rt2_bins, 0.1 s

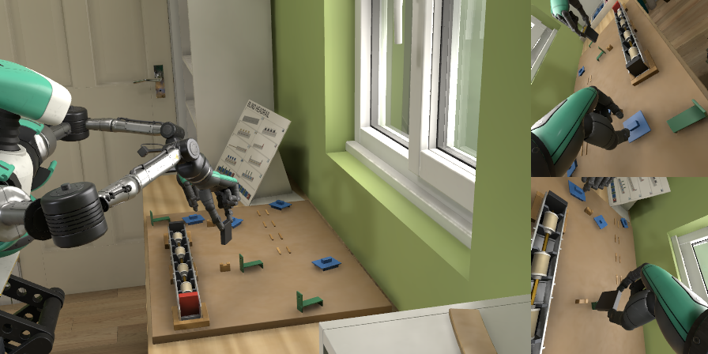R 594 -96 145, 25 -17 -95, 52 85 -1, 21, tips 15 23 124, 15 72 125, 7 46 62, -10 43 56, -22 42 51. L 539 250 71, 14 3 -99, -25 97 -1, 10, tips 15 -29 125, 16 -65 126, 6 -43 74, -10 -40 66, -22 -40 60. Base. Camera 457 -1504 686, 16 94 -30, 98 -18 -4

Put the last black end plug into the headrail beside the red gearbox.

0 119 109 128 127 129 106 240 128 128 128 128 128 128 128 128 128 128 128 128 128 128 128 128 128 128 128 128 128 229 128 128 128 128 128 128 128 128 128 128 128 128 128 128 128 128 128 128
